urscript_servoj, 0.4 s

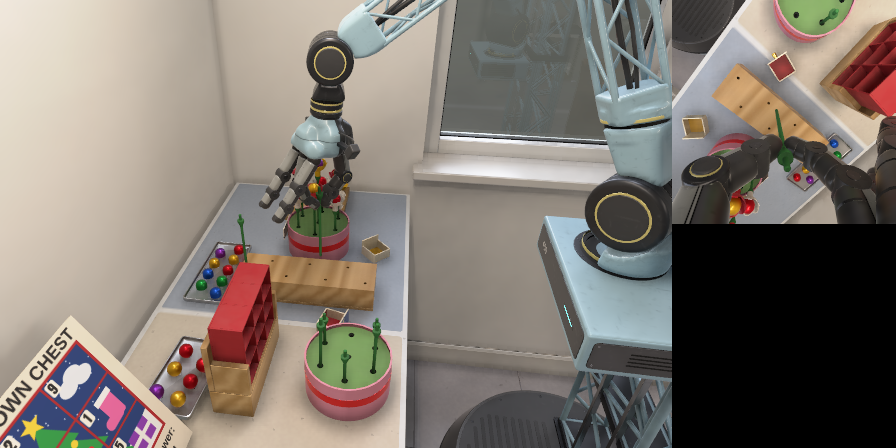R joints 40 20 43 113 -13 49 -31, 639 -27 287, 7 6 -100, 76 65 9, 0, tips 0 -14 175, 30 105 172, 0 10 177, -30 105 172. Torso joints 484. Base. Camera 473 820 786, 13 -83 -54, -99 -16 0
servoj([0.7048, 0.3412, 0.7513, 1.9753, -0.2349, 0.8511, -0.5494])
rq_move(255)
set_thumb([0.000, -0.014, 0.175])
set_index([0.030, 0.105, 0.172])
set_middle([0.000, 0.010, 0.177])
set_ring([-0.030, 0.105, 0.172])
set_torso([0.484])
set_base([0.000, 0.000, 0.0000])

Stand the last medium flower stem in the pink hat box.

servoj([0.5697, 0.1945, 0.7721, 2.1091, -0.1410, 0.8091, -0.2475])
set_thumb([0.000, -0.001, 0.169])
set_index([0.030, 0.109, 0.169])
set_middle([0.000, -0.012, 0.167])
set_ring([-0.030, 0.109, 0.169])
set_base([0.000, 0.000, -0.0002])
